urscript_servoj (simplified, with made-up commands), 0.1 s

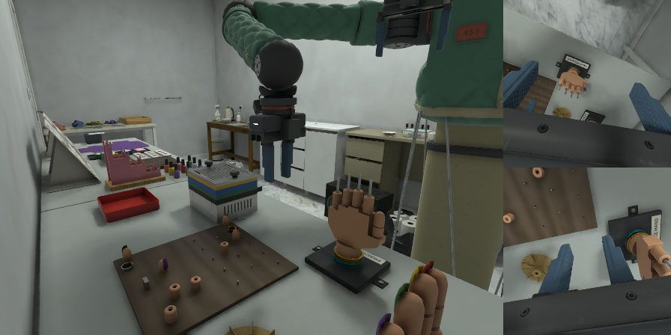R joints 97 50 -117 107 87 -68 -22, 736 -278 1008, 0 0 -100, -98 19 0, 36. L joints 144 3 -121 128 131 -45 91, 442 -135 1261, 0 0 -100, 0 100 0, 110. Torso joints 834. Base. Camera 1161 31 1167, -72 -64 -27, -66 75 -2
right: servoj([1.6928, 0.8794, -2.0411, 1.8758, 1.5249, -1.1917, -0.3918])
right: rq_move(171)
left: servoj([2.5059, 0.0586, -2.1150, 2.2316, 2.2850, -0.7893, 1.5935])
left: rq_move(0)
set_torso([0.834])
set_base([0.000, 0.000, 0.0000])

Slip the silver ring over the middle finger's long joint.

right: servoj([1.6714, 0.8775, -2.0476, 1.7647, 1.5432, -1.1671, -0.5000])
left: servoj([2.5086, 0.0633, -2.1111, 2.2332, 2.2871, -0.7937, 1.5931])
set_torso([0.832])
set_base([0.000, 0.000, -0.0002])
